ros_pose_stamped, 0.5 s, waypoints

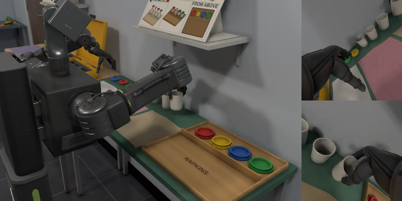R 609 72 102, 0 0 -100, 100 0 0, 58, tips 13 6 105, 20 80 107, 5 73 105, -9 35 47, -18 35 43. L 415 405 182, 0 0 -100, -100 0 0, 81, tips 13 10 103, 18 -89 104, 3 -90 105, -11 -90 102, -24 -88 86. Base. Camera -224 -891 645, 53 74 -41, 81 -58 0
right_pose: {position: {x: 0.6089, y: 0.0717, z: 0.1024}, orientation: {x: -0.707, y: -0.707, z: 0.000, w: 0.000}}
right_gripper: {position: 0.0579}
right_thumb: {thumb_x: 0.0130, thumb_y: 0.0060, thumb_z: 0.1047}
right_index: {index_x: 0.0195, index_y: 0.0797, index_z: 0.1070}
right_middle: {middle_x: 0.0055, middle_y: 0.0733, middle_z: 0.1052}
right_ring: {ring_x: -0.0086, ring_y: 0.0350, ring_z: 0.0473}
right_little: {little_x: -0.0183, little_y: 0.0351, little_z: 0.0425}
left_pose: {position: {x: 0.4154, y: 0.4049, z: 0.1818}, orientation: {x: 0.707, y: -0.707, z: 0.000, w: 0.001}}
left_gripper: {position: 0.0806}
left_thumb: {thumb_x: 0.0126, thumb_y: 0.0104, thumb_z: 0.1033}
left_index: {index_x: 0.0177, index_y: -0.0891, index_z: 0.1042}
left_middle: {middle_x: 0.0034, middle_y: -0.0896, middle_z: 0.1052}
left_ring: {ring_x: -0.0105, ring_y: -0.0901, ring_z: 0.1021}
left_little: {little_x: -0.0237, little_y: -0.0879, little_z: 0.0857}
base: {forward: 0.0000, left: 0.0000, turn_left: 0.000}

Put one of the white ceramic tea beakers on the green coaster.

right_pose: {position: {x: 0.5999, y: -0.1329, z: 0.1104}, orientation: {x: -0.708, y: -0.706, z: 0.000, w: 0.001}}
right_gripper: {position: 0.0430}
right_thumb: {thumb_x: 0.0138, thumb_y: 0.0221, thumb_z: 0.1036}
right_index: {index_x: 0.0194, index_y: 0.0786, index_z: 0.1068}
right_middle: {middle_x: 0.0055, middle_y: 0.0656, middle_z: 0.1042}
right_ring: {ring_x: -0.0088, ring_y: 0.0352, ring_z: 0.0472}
right_little: {little_x: -0.0180, little_y: 0.0352, little_z: 0.0423}
left_pose: {position: {x: 0.4153, y: 0.4046, z: 0.1819}, orientation: {x: 0.707, y: -0.707, z: -0.001, w: 0.000}}
